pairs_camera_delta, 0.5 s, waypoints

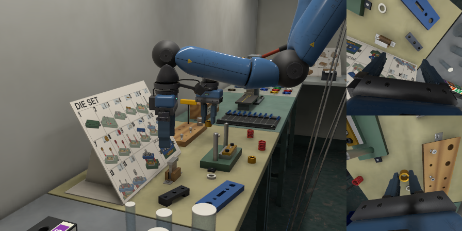R 138 18 1343, 0 97 25, -92 -10 39, 26. L -17 59 939, 0 97 25, -12 24 -96, 94. Base. Camera 450, 0 -97 -25

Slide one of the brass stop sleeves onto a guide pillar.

R: position x=+45 y=-41 z=-102 rotation rx=-0.3 ry=-0.4 rz=-0.3 grip=-26 | L: position x=+0 y=+0 z=+0 | base forward=+0 left=+0 turn_left=+0.0
